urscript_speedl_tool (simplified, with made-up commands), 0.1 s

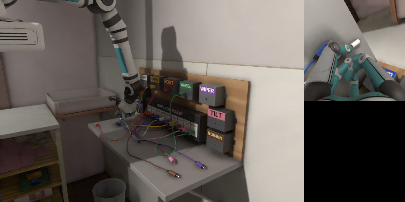R -166 374 1193, -29 75 59, 83 -10 54, 18, tips 0 -20 146, -20 6 98, 10 13 147, -8 11 147, 9 3 130. Base. Camera 415, 0 24 97, 100 2 0

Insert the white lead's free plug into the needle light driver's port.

speedl(in_tool([0.023, -0.010, 0.087, 0.00, 0.00, 0.00]), a=5)
rq_move(227)
set_thumb([0.000, 0.000, 0.000])
set_index([0.000, 0.000, 0.000])
set_middle([0.000, 0.000, 0.000])
set_ring([0.000, 0.000, 0.000])
set_little([0.000, 0.000, 0.000])
set_base([0.000, 0.000, 0.00])
